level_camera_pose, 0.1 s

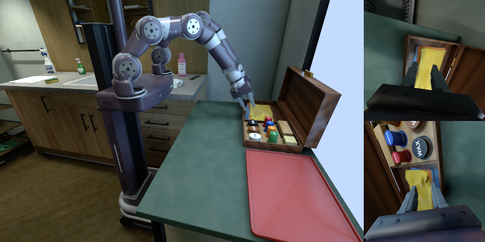R 332 348 829, 48 87 -14, -83 50 25, 36. L 386 349 997, 46 88 -14, 84 -48 -24, 36. Base. Camera 431, -2 45 89, 100 4 0
R583587457548587486417550525036 L596587499546588486584452476036 B500500500

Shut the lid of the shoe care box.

R577580455542590487414544526039 L594579497543589487587455481039
